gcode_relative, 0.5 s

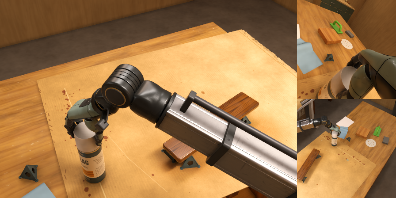R 521 -547 185, 0 -1 -100, 62 -79 1, 56, tips 16 12 124, 21 82 125, 4 84 125, -13 76 121. Camera 618 -5 807, -33 -65 -68, -89 46 0

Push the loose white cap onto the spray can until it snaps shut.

G91 G1 X0.2 Y-1.1 Z11.5 A0.0 B0.0 C0.0 S59.0
M100 (thumb) -4.0 -48.4 15.0
M100 (index) 2.1 29.3 5.9
M100 (middle) -1.1 17.0 2.9
M100 (ring) -0.8 7.8 0.7
